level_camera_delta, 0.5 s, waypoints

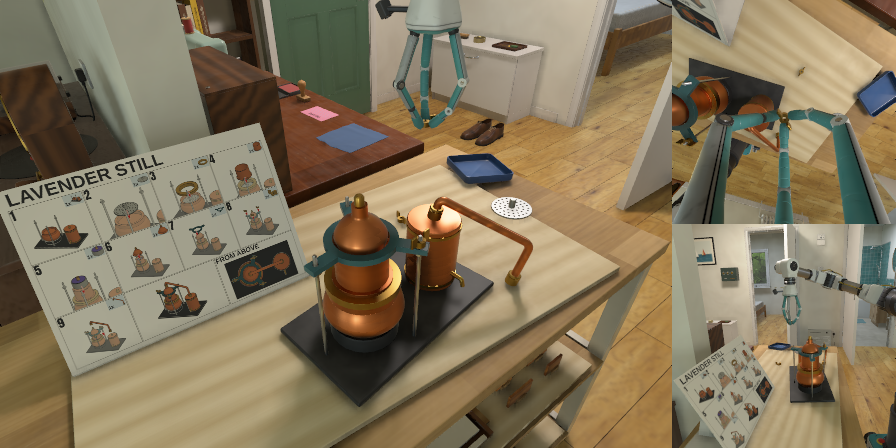R 135 287 685, -1 100 -1, 88 1 47, 11, tips 0 -13 199, 11 7 199, -9 6 198. Base. Camera 1329, -4 58 81, 100 7 0

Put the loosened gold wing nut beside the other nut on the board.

R543623562501576499489t500506499i493494497m504499499 B500500500
